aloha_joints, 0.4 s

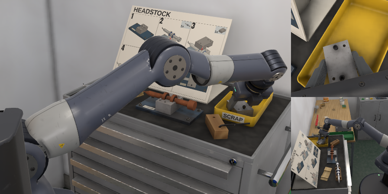R joints 71 71 24 36 77 -80, 413 -623 30, 59 4 -81, 7 -100 0, 56. Torso joints 531. Base. Camera -567 -170 526, 90 -13 -42, -14 -99 2
[1.233, 1.245, 0.415, 0.623, 1.337, -1.405, 0.51, 0.531, 0.000, 0.000, 0.000]

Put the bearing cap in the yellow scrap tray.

[1.233, 1.252, 0.416, 0.625, 1.334, -1.407, 0.66, 0.531, 0.000, 0.000, 0.000]
